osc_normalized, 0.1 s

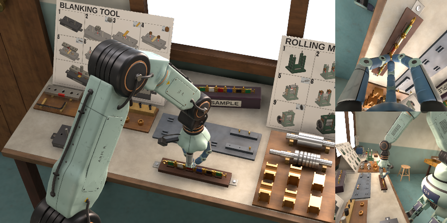R 373 -226 861, 0 1 -100, 99 -14 0, 6, tips 0 -11 146, 10 5 146, -9 5 146. Camera -641 -396 2171, 67 16 -73, 18 -98 -5

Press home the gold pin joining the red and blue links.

[0.000, 0.000, 0.000, 0.000, 0.000, 0.000, 0.99, 0.000, 0.012, 0.000, -0.014, -0.007, 0.000, 0.014, -0.007, 0.000]
